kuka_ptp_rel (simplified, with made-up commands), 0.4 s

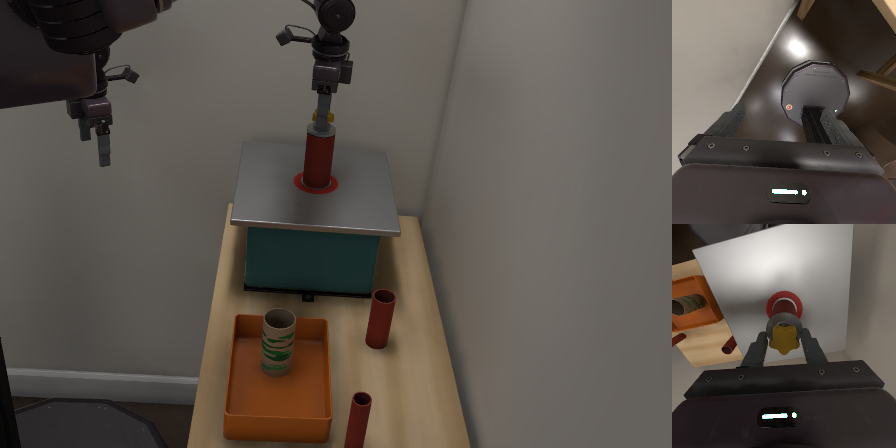R joints 107 3 -128 68 -61 28 15, 574 -47 338, 0 0 -100, 62 78 0, 48. L joints -47 -3 2 135 16 -88 -20, 221 255 192, 0 0 -100, 0 -100 0, 110. Torso joints 871. Base. Camera -173 -1101 939, 51 66 -55, 83 -55 11

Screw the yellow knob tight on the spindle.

R: PTP_REL {A1 0.44, A2 -0.20, A3 -0.93, A4 0.33, A5 1.03, A6 0.49, A7 -48.52}
L: PTP_REL {A1 0.01, A2 0.07, A3 -0.04, A4 0.01, A5 0.01, A6 -0.03, A7 0.06}
